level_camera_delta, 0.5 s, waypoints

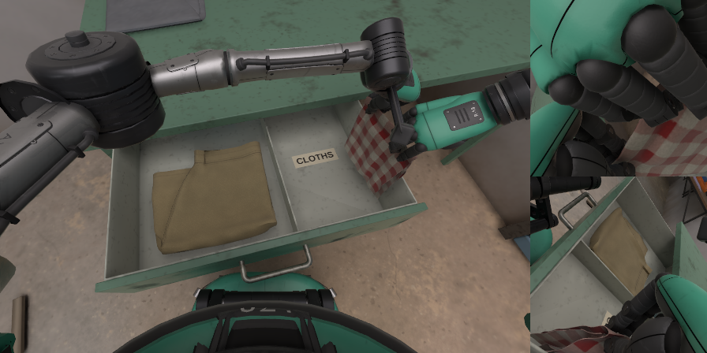R 266 373 241, -6 97 24, -97 0 -23, 0, tips 15 40 125, 23 52 126, 4 53 126, -13 47 122, -28 49 109. L 238 378 358, -9 92 39, -97 0 -23, 0, tips 16 -37 125, 22 -51 126, 3 -49 126, -13 -47 122, -27 -49 110. Base. Head 0 52. Camera 1215, 0 89 45, 100 0 0

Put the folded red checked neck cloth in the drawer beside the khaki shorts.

R433596483507500473500t505535482i496480491m501488494r500500499l500501500 L432595483505499473500t504465482i497521490m502510495r500500500l500500500 B500500500 E500500
